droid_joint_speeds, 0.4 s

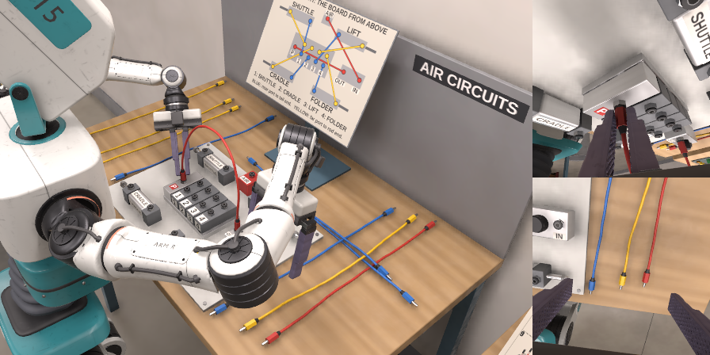R joints 120 61 -112 105 112 -101 38, 383 -326 179, -21 -1 -98, 6 -100 0, 128. L joints 79 51 -87 92 125 -76 -84, 414 132 77, -31 -60 -74, 89 -46 0, 14. Torso joints 388. Base. Camera -70 -924 1000, 45 62 -64, 81 -59 0

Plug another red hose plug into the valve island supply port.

[0.00, 0.00, 0.00, 0.00, 0.00, 0.00, 0.00, 0.00, 0.00, 0.00, 0.00, 0.00, 0.00, 0.00, 0.00, 0.78, 0.000, 0.000, 0.000, 0.000]
